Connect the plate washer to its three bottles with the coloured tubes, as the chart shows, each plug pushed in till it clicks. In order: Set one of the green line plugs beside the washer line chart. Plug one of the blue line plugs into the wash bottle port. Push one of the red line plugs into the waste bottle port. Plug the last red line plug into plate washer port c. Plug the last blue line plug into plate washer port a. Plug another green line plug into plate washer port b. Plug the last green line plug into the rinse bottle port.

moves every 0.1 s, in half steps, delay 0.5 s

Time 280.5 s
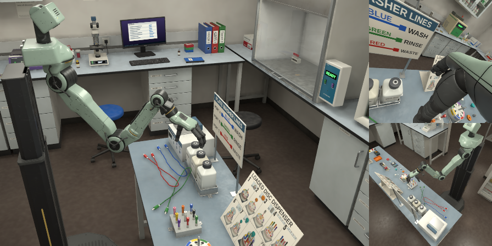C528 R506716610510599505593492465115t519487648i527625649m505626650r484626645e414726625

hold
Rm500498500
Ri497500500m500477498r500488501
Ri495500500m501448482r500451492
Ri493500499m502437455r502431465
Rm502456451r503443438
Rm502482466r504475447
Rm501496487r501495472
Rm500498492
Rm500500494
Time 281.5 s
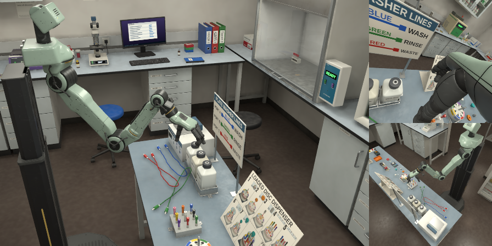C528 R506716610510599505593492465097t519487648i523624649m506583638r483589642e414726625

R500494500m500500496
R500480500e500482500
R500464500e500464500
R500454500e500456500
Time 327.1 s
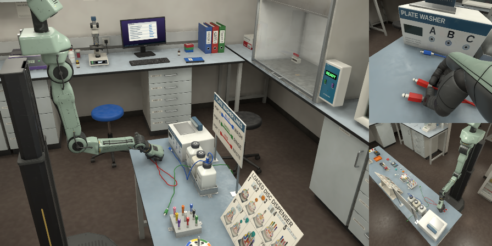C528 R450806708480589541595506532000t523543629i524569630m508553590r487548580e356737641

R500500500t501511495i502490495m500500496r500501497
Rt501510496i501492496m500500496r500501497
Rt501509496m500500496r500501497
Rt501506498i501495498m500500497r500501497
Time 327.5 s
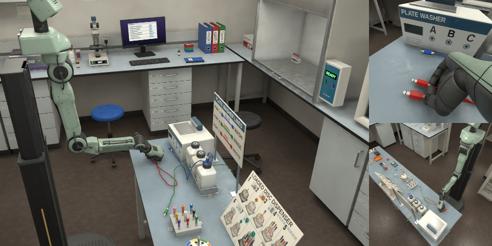C528 R450806708480589541594507532000t523546627i525566628m508553585r487548575e356737641

R500496500m500501498
R500476500r500501498
R502450498m500501499r500502499
R511426491492498493500t501507497i501494497
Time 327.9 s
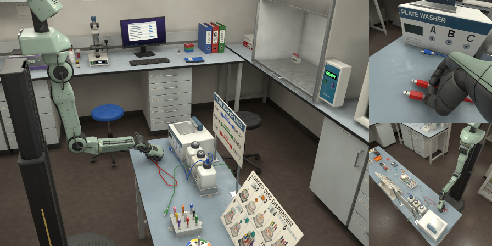C528 R450806708480589541594507532000t522546628i525566629m508553579r487549571e356737641

R522414480485496489500t501509496i501492496
R537414465475494480500t501510495i501491495
R550422451468492474500t501511494i502490494
R558428446464492473500t502513493i503488493
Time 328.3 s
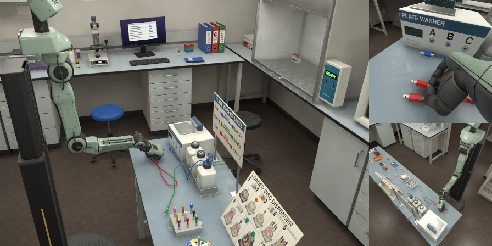C528 R450802708480589541595507532000t522546628i525566630m508554576r487551568e355737641

R560430446462492471500t502514493i503487493
R562434446462492471500
R564436445462492471500
R566438445462492471500
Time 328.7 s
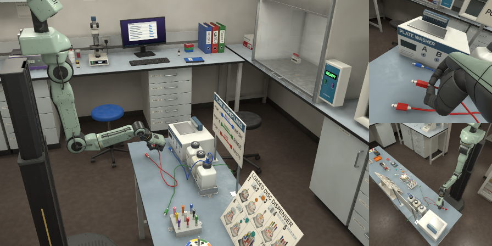C528 R456785701490596527594500534000t522546628i525566630m508554576r487552567e355737640

R570440447462492469500t504514492i503487492
R570446449462492469500
R570448449462492469500
R572452449460492469500
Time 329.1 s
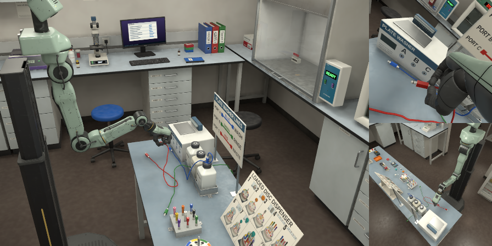C528 R468772689507600504591492540000t521547628i525565630m508554576r487552567e360737642

R574454449460492467500
R576458451460490467500
R577462456460490467500
R577470457458490467500
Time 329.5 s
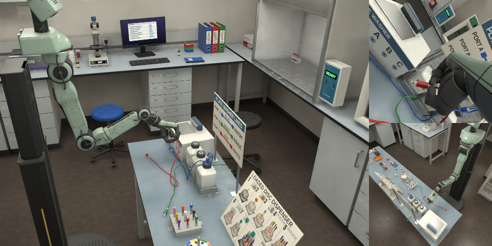C528 R486757675532591474585484550000t521547628i525565630m508554576r487552567e366736644

R577476460458490465500
R571484467462492467500
R562494472466492471500
R541512485477494480500
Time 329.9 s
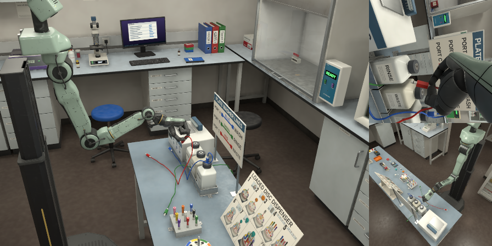C528 R503746663554570453577482561000t521547628i525565630m508554576r487552567e372735645

R519530493489496489500
R506524498
Rt503510495i502490495
Rt502506497i501494497
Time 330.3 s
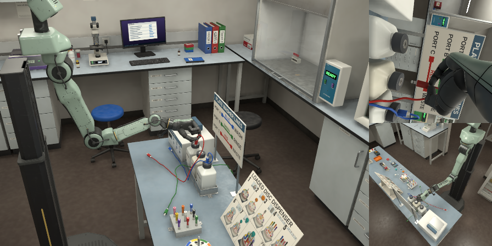C528 R520740654570540440569484570000t521547628i525565630m508554576r487552567e377733645

R500502500
hold
hold
hold
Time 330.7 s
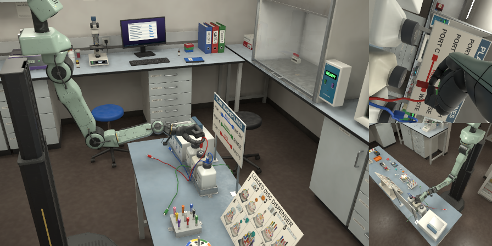C528 R525743652574529439567485573000t521547628i525565630m508554576r487552567e379733645

hold
R496512502502500496500
R496524502505500492500
R496524502504500494500t502507496i501493496
R498514502t503509496i502492496
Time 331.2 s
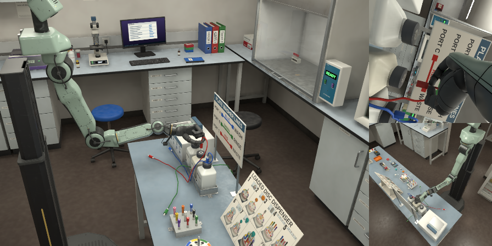C528 R525744652574530439566485573000t521546628i525566630m508554576r487552567e379733645

R500510502t502507497i501494497
R500508500
R500508500
R500508498
